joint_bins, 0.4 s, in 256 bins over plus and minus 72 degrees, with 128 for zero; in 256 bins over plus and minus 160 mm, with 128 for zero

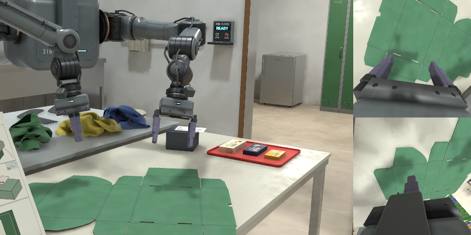R joints 109 33 -122 126 -61 -13 31, 418 -137 139, 25 5 -97, 52 84 18, 0. L joints 88 24 -97 79 -59 -1 -65, 616 58 141, 24 -31 -92, -52 -84 15, 94. Torso joints 398. Base. Camera 1584 -776 465, -74 65 -19, 65 76 3

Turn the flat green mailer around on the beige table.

120 127 125 123 132 120 124 0 122 126 126 124 134 126 125 146 128 128 128 128
